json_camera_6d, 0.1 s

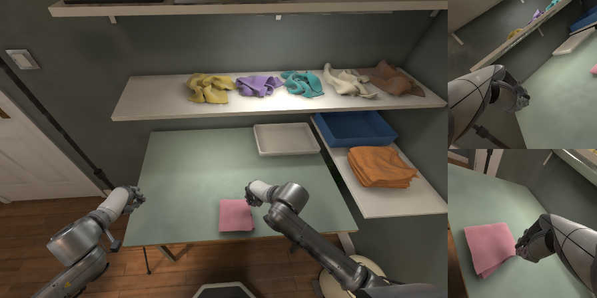R 112 213 770, -4 63 78, -62 -62 47, 0, tips 18 46 134, 25 55 136, 7 54 135, -11 55 131. L -298 183 684, 12 28 95, -25 94 -24, 0, tips 18 -46 133, 25 -55 136, 6 -53 134, -12 -55 131. Base. Camera 1623, 0 -65 -76
{"right": {"position": [0.112, 0.213, 0.770], "rotation": [-0.780, 0.466, -0.417, -0.624, -0.622, 0.473], "gripper": 0.000, "thumb": [0.018, 0.046, 0.134], "index": [0.025, 0.055, 0.136], "middle": [0.007, 0.054, 0.135], "ring": [-0.011, 0.055, 0.131]}, "left": {"position": [-0.298, 0.183, 0.684], "rotation": [0.961, 0.211, -0.178, -0.250, 0.937, -0.242], "gripper": 0.000, "thumb": [0.018, -0.046, 0.133], "index": [0.025, -0.055, 0.136], "middle": [0.006, -0.053, 0.134], "ring": [-0.012, -0.055, 0.131]}, "base": [0.000, 0.000, 0.000]}

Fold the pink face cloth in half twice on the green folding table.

{"right": {"position": [0.101, 0.214, 0.774], "rotation": [-0.842, 0.407, -0.353, -0.539, -0.625, 0.565], "gripper": 0.000, "thumb": [0.018, 0.055, 0.131], "index": [0.023, 0.048, 0.133], "middle": [0.006, 0.053, 0.134], "ring": [-0.011, 0.055, 0.131]}, "left": {"position": [-0.297, 0.183, 0.684], "rotation": [0.961, 0.211, -0.178, -0.251, 0.937, -0.242], "gripper": 0.000, "thumb": [0.019, -0.055, 0.130], "index": [0.023, -0.048, 0.133], "middle": [0.006, -0.051, 0.133], "ring": [-0.012, -0.055, 0.131]}, "base": [0.000, 0.000, 0.000]}
